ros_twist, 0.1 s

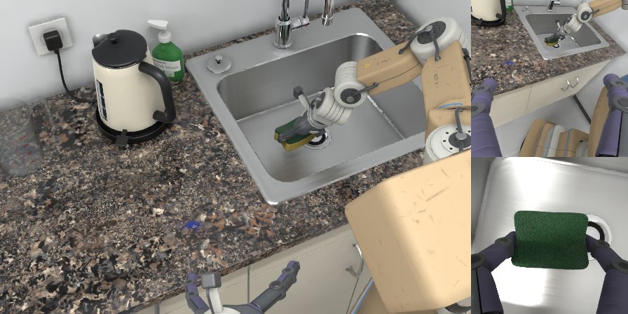R 353 -622 823, 41 -32 -86, -60 -80 1, 70, tips 0 -43 146, 0 44 147. L 276 -13 1205, 15 -86 -48, -91 -31 27, 126, tips 0 75 146, 0 -74 147. Camera 142 339 1941, 23 -58 -78, -94 -35 -1

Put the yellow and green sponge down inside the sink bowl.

right_twist: {linear: {x: 0.019, y: -0.008, z: -0.113}, angular: {x: 0.00, y: 0.00, z: 0.00}}
right_gripper: {position: 0.054}
right_thumb: {thumb_x: 0.000, thumb_y: 0.000, thumb_z: 0.000}
right_index: {index_x: 0.000, index_y: 0.000, index_z: 0.000}
left_twist: {linear: {x: 0.000, y: 0.000, z: 0.000}, angular: {x: 0.00, y: 0.00, z: 0.00}}
left_gripper: {position: 0.126}
left_thumb: {thumb_x: 0.000, thumb_y: 0.000, thumb_z: 0.000}
left_index: {index_x: 0.000, index_y: 0.000, index_z: 0.000}
